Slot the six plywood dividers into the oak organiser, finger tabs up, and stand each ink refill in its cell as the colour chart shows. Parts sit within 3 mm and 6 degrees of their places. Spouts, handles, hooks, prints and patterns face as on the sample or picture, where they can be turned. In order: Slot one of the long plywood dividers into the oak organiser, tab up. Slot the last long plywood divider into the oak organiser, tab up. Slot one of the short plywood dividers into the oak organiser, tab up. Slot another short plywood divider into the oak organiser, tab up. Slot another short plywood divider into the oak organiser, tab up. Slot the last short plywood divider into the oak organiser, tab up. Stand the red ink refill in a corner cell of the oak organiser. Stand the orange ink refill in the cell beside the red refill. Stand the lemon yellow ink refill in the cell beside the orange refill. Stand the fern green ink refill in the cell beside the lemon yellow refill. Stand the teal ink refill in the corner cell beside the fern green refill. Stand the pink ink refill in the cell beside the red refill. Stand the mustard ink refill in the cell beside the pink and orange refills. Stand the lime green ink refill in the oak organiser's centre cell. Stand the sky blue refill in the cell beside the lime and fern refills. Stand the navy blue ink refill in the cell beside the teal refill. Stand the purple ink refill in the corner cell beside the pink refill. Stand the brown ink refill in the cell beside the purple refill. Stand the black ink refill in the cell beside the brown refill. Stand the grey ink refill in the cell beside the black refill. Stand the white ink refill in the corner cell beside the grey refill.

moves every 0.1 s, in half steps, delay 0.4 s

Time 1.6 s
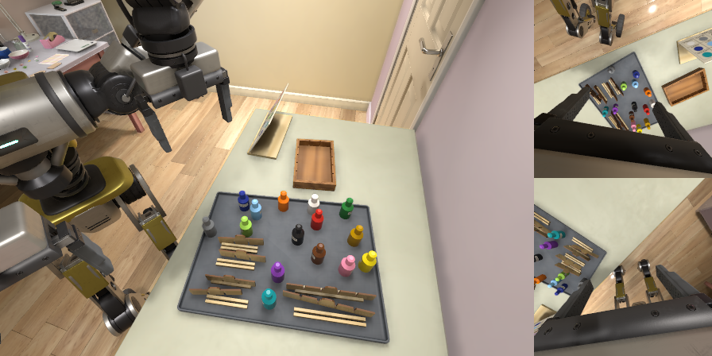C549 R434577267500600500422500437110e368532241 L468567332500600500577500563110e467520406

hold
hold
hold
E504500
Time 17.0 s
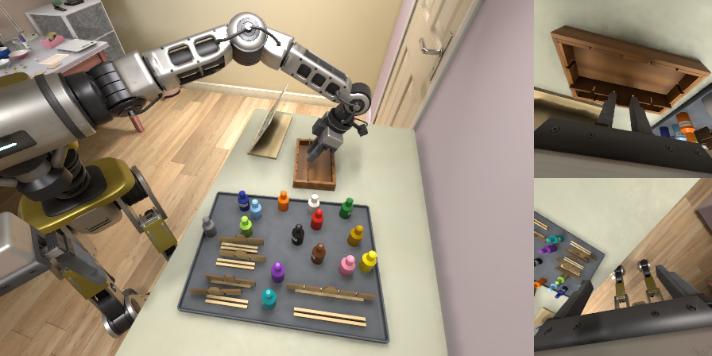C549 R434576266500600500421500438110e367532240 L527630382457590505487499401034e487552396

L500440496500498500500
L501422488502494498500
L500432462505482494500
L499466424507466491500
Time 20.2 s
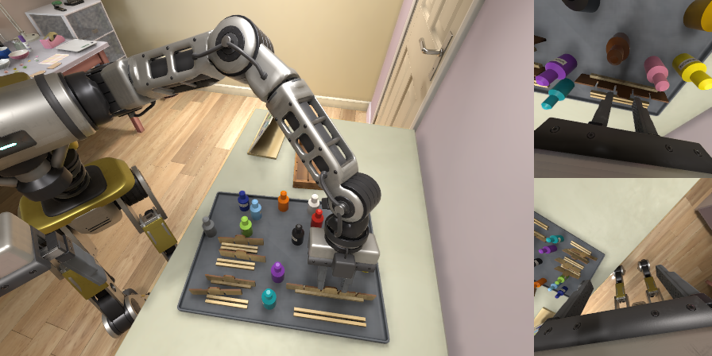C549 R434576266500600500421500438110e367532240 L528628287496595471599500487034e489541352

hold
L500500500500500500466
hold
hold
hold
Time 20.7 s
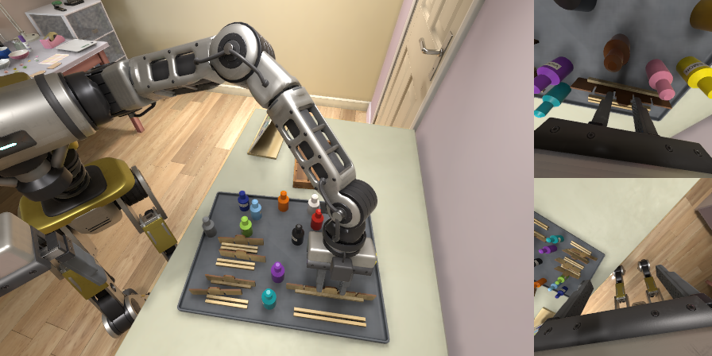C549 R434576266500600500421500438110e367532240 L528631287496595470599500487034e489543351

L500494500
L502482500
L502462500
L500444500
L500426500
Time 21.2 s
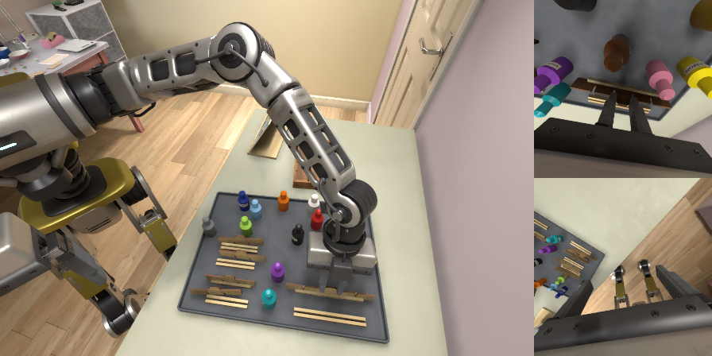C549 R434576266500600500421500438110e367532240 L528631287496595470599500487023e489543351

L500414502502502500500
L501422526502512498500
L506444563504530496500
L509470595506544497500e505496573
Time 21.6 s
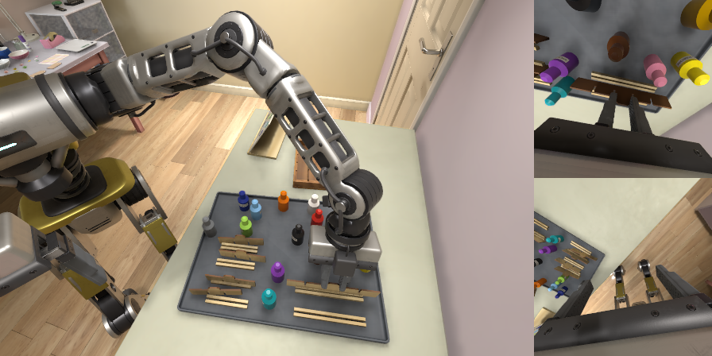C549 R434576266500600500421500438110e367532240 L528623287496595470599500487023e488539352

L509490609508552497500
L509500613506554497500
L511500616506554499500
L511500616506556501500
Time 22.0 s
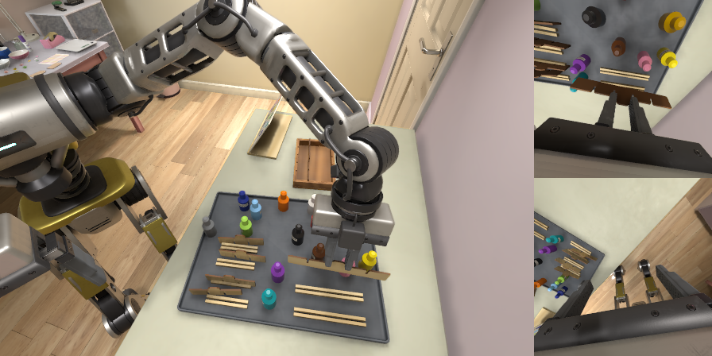C549 R434576266500600500421500438110e367532240 L529607293495596472597498476023e486531359

L511500616504556500500
L511500616504554500500
L509500615504554502500
L511500616502556504500
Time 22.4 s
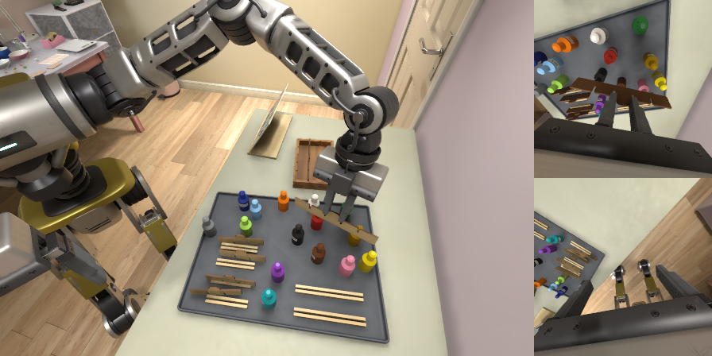C549 R434576266500600500421500438110e367532240 L530606315489597479583498444023e487533376

L511500616499556506500
L511498616499554506500
L511498616499554508500
L510510605499550508500
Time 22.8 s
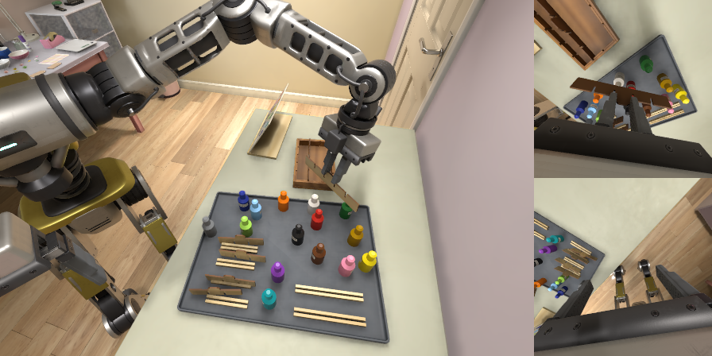C549 R434576266500600500421500438110e367532240 L532606340482598488553500415023e486538390

L508530587499540506500
L507546557500526504500
L504556524500512502500
L501556506
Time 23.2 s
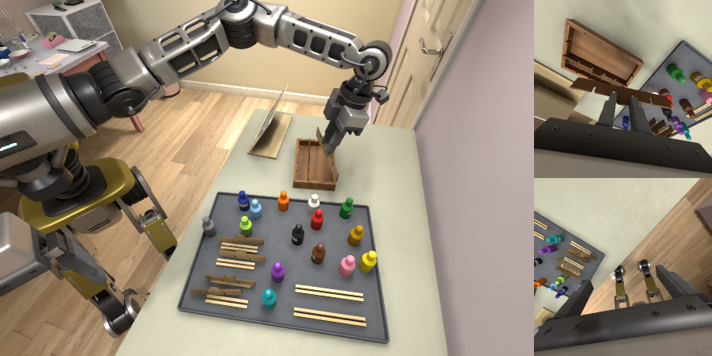C549 R434576266500600500421500438110e367532240 L535606368473596498509500400023e484543398

L500550500
L500534500
L502516500
hold
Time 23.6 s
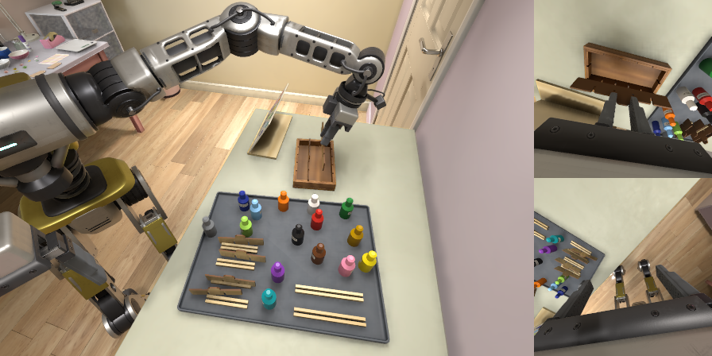C549 R434576266500600500421500438110e367532240 L536615381470595503488500401023e485549400

hold
hold
L500506498500502500500
L500512498
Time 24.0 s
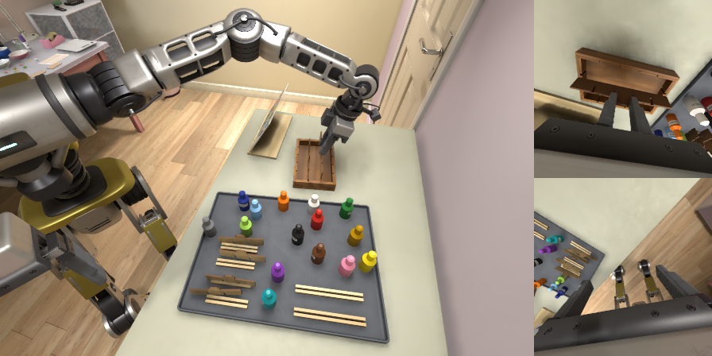C549 R434576266500600500421500438110e367532240 L536623381470595503488500401023e486551399

L502512498502502498500
L502508498
L500506500500500500500
L500506500
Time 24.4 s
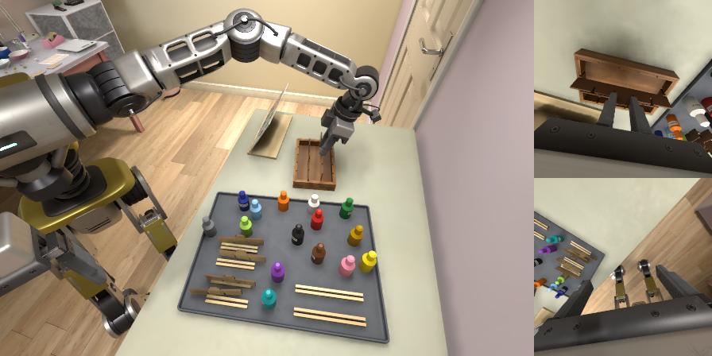C549 R434576266500600500421500438110e367532240 L536624381470595503487500401023e486551399

hold
hold
hold
hold
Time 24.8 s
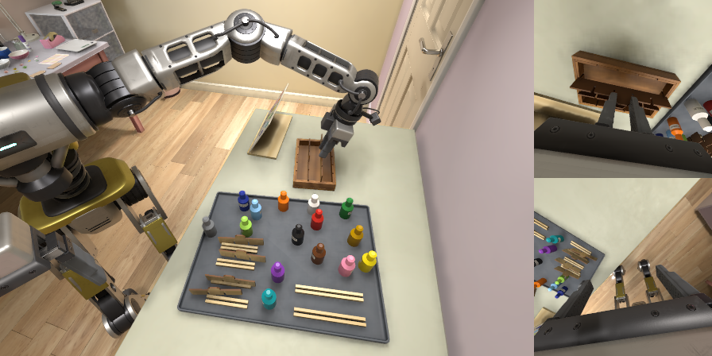C549 R434576266500600500421500438110e367532240 L536625381471596505487501401023e486551398

hold
hold
hold
hold
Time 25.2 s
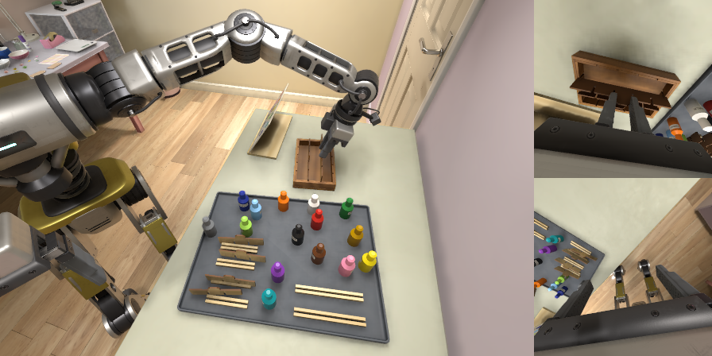C549 R434576266500600500421500438110e367532240 L536625381471596505487501401023e486551398

hold
L498500502
L498496502498500500500
hold
L500502502
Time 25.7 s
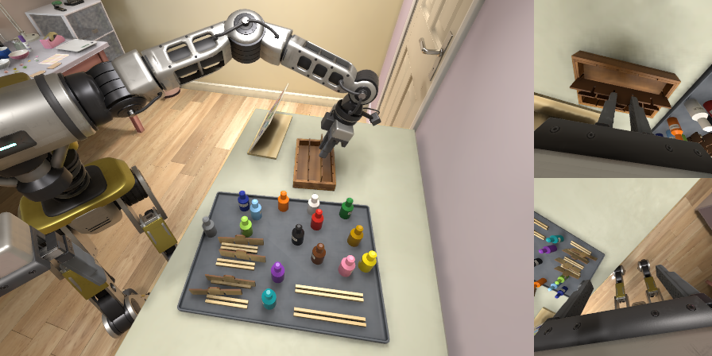C549 R434576266500600500421500438110e367532240 L536625381471596505487501401023e486551398

L500506500
L500506500
hold
hold
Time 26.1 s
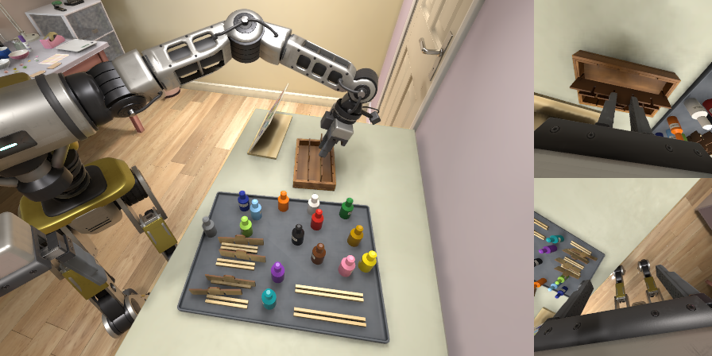C549 R434576266500600500421500438110e367532240 L536625381471596504487500401023e486551399

hold
L500510500
L500520500
L500522500
L500520500
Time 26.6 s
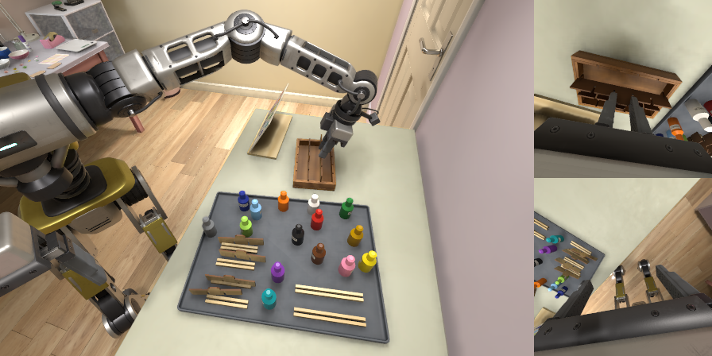C549 R434576266500600500421500438110e367532240 L536626381471596504487500401023e486551399

L500512500
hold
hold
L500502498500500500511
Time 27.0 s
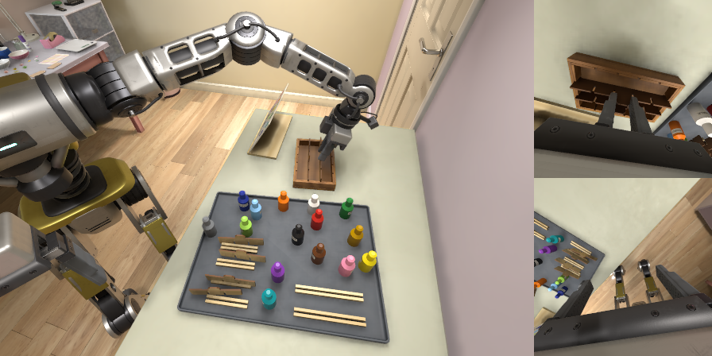C549 R434576266500600500421500438110e367532240 L536629381471596504487500401023e487552398

hold
hold
hold
L500486500
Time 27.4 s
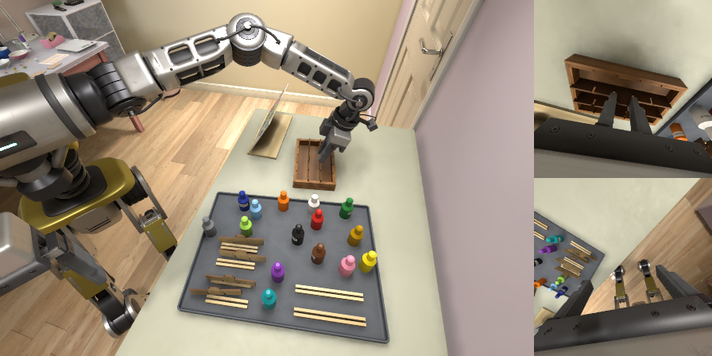C549 R434576266500600500421500438110e367532240 L536630381471596504487500401023e487552397

L500464500e492500517
L496440496e488496525
L491424491e483488527
L475436467500498496500e483500534
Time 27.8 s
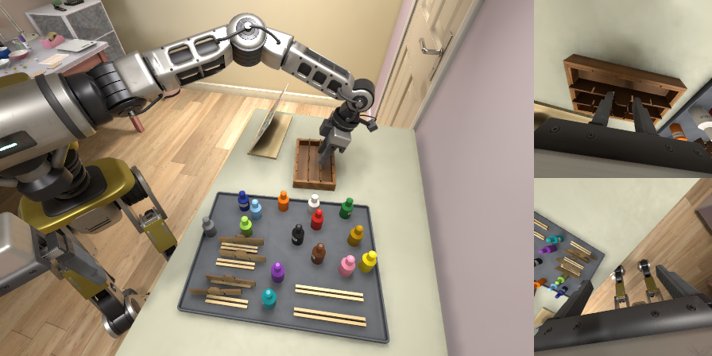C549 R434576266500600500421500438110e367532240 L536630381471596504487500401034e487552397

L452468435501496494500
L436492411499498492500e485544535
L431500403499498492500e492540519
L431500403499496492500
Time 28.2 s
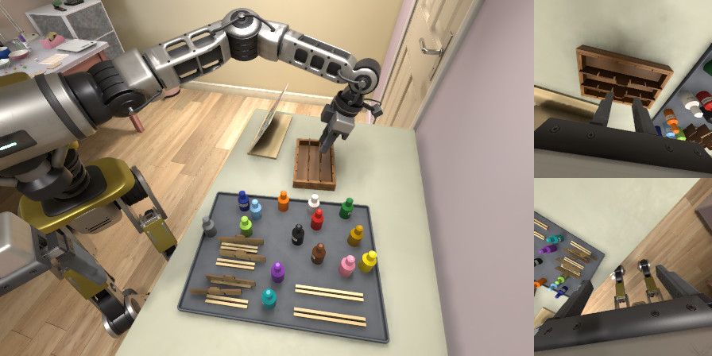C549 R434576266500600500421500438110e367532240 L535617379472596504487500401034e484551401

L431500403499496492500
L429502403499498492500
L429504401499498492500
L429502401499496492500
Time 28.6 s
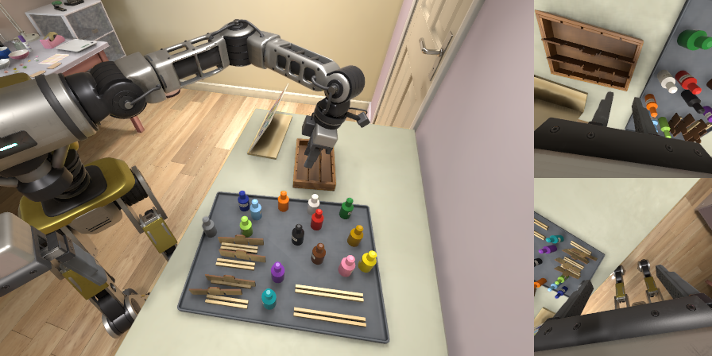C549 R434576266500600500421500438110e367532240 L521615360478597503489501401034e481558408

L429502399497496494500
L429502399497496494500
L429502399497498492500
L429502399497498492500e506456402
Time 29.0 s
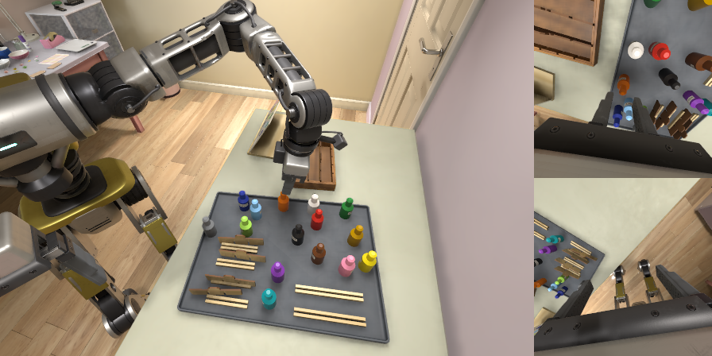C549 R434576266500600500421500438110e367532240 L506615339485599503491502400034e483546402

L428504398497496494500
L428504398497496494500
L428504398499498494500e494488393
L431510405499498494500e501516406
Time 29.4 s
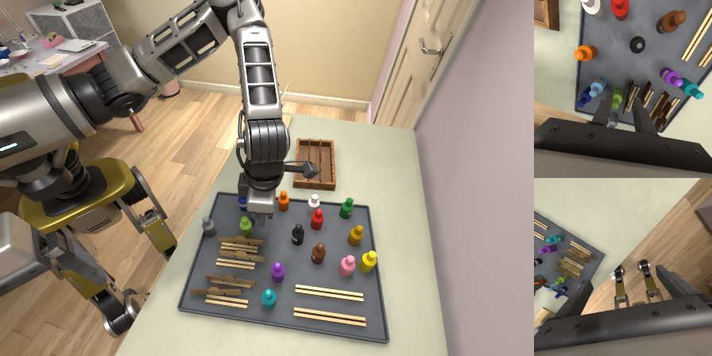C549 R434576266500600500421500438110e367532240 L491615318491600502493501400034e485533385

L440522418497498494500e498522413
L457532442e500528434
L479542472e508534463
L495536491e508526485
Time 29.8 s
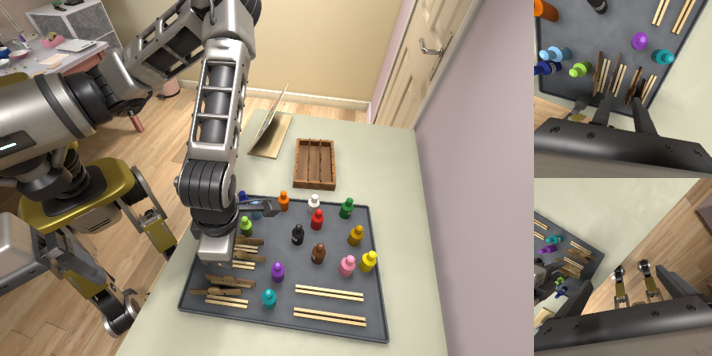C549 R434576266500600500421500438110e367532240 L475615297497600501496501400034e484526362

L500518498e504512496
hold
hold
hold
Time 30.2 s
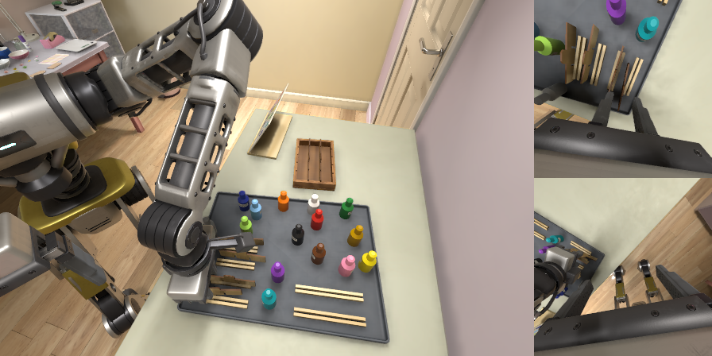C549 R434576266500600500421500438110e367532240 L468623287500600500497500400034e484532348

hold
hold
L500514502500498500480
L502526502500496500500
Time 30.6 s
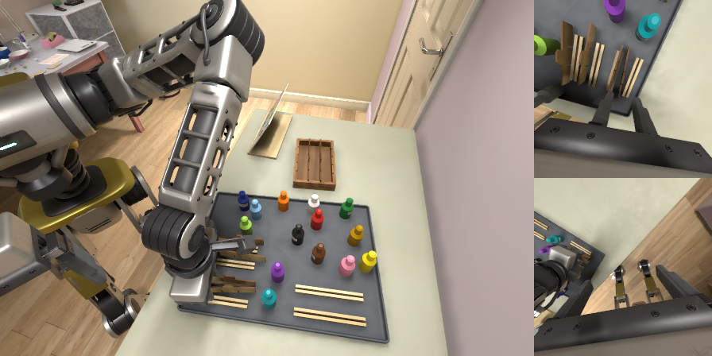C549 R434576266500600500421500438110e367532240 L468624287500600500497500400034e485533347

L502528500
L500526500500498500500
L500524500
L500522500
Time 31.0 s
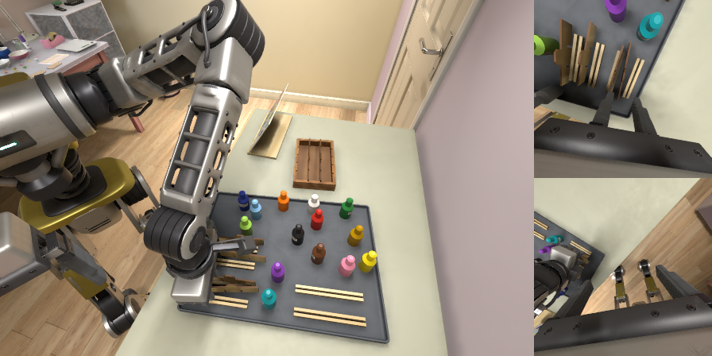C549 R434576266500600500421500438110e367532240 L468626287500600500498500400017e485534347

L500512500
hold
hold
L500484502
